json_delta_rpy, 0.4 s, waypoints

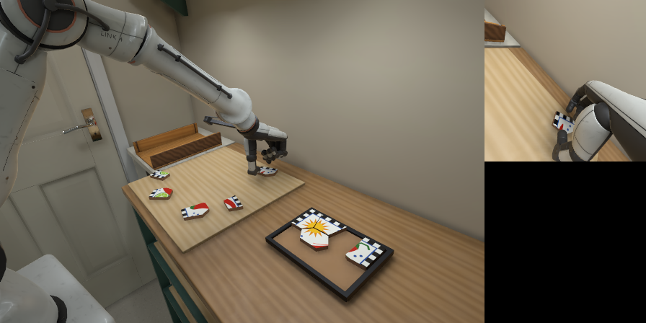R 766 -17 29, 4 -1 -100, 100 1 4, 29, tips 23 32 154, 24 102 157, 9 62 105, -14 57 94, -30 55 84. Base. Camera 114 -495 455, 68 59 -44, 61 -78 -11

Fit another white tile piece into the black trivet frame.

{"arm": {"position": {"x": 3.1, "y": -0.1, "z": -7.1}, "rotation": {"roll": 0.4, "pitch": -0.3, "yaw": -0.5}, "thumb": {"thumb_x": -0.2, "thumb_y": 0.6, "thumb_z": 0.0}, "middle": {"middle_x": -0.2, "middle_y": 0.0, "middle_z": -0.6}, "ring": {"ring_x": -0.1, "ring_y": 0.0, "ring_z": -0.2}, "little": {"little_x": 0.4, "little_y": -0.1, "little_z": 0.1}}, "base": {"forward": -0.1, "left": -0.1, "turn_left": 0.0}}
